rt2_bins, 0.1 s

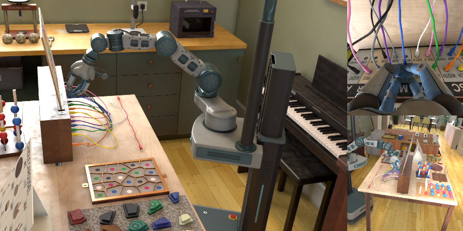R 730 67 142, 43 18 -88, 29 90 33, 0, tips 0 -10 160, 13 0 159, 0 9 159, -10 0 159. Base. Camera 37 1670 925, 12 -88 -45, -98 -17 7

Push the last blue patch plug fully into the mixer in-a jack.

0 129 128 128 128 128 128 255 128 130 127 127 128 127 128 126 126 130 128 126 128 128 128
